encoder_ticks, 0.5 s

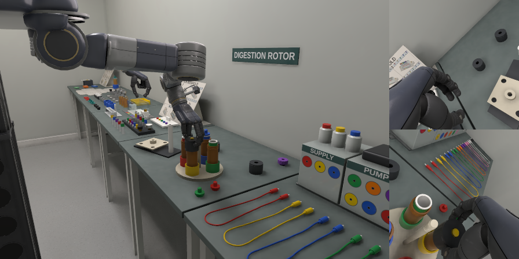R joints 5 81 -104 74 69 -107 154, 479 -86 924, 0 0 -100, 12 -99 0, 44, tips 14 16 124, 24 75 125, 6 76 125, -10 43 56, -22 42 51. L joints 90 91 -94 106 84 -49 9, 453 379 1032, 0 0 -100, -99 15 0, 23, tips 15 -28 124, 24 -66 125, 6 -66 125, -10 -40 66, -22 -39 60. Torso joints 636. Base. Camera 27 -891 1245, 48 83 -29, 87 -50 -1
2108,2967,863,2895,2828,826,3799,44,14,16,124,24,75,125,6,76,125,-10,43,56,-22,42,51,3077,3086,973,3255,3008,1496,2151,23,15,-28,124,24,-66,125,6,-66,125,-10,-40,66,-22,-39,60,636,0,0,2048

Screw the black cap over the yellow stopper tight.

2111,3009,814,2932,2855,868,3779,55,14,10,124,24,81,125,6,82,125,-11,42,56,-21,41,51,3079,3085,974,3257,3009,1496,2150,23,15,-28,124,24,-65,125,6,-66,125,-10,-40,66,-21,-39,60,636,0,0,2048
